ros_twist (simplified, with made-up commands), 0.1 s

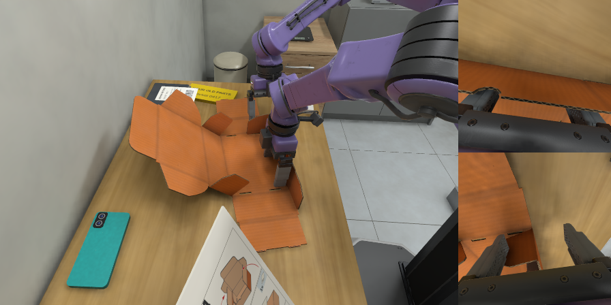R 513 -166 44, -9 24 -97, -95 -31 1, 88. L 485 -4 15, 3 1 -100, -31 95 0, 94. Base. Camera 514 540 566, 12 -72 -69, -99 -16 0

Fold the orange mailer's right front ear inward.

right_twist: {linear: {x: 0.011, y: 0.089, z: -0.004}, angular: {x: 0.03, y: 0.02, z: 0.00}}
right_gripper: {position: 0.050}
left_twist: {linear: {x: 0.025, y: 0.004, z: 0.055}, angular: {x: 0.00, y: 0.00, z: 0.00}}
left_gripper: {position: 0.094}
cmd_vel: {linear: {x: -0.001, y: 0.000}, angular: {z: -0.01}}
